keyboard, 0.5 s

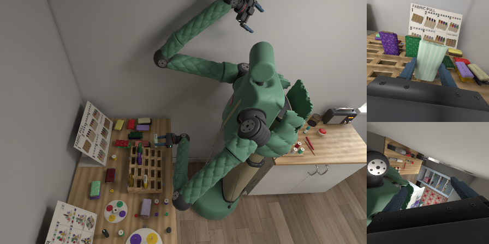R 462 496 1208, 84 52 16, 35 -74 58, 110. L -62 1330 932, -98 19 -2, -1 6 100, 55. Base. Camera 1462, 8 76 65, 99 -10 0

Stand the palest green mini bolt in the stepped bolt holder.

R> s1 L> d23 f18 s43 i2 q3 j3 x10
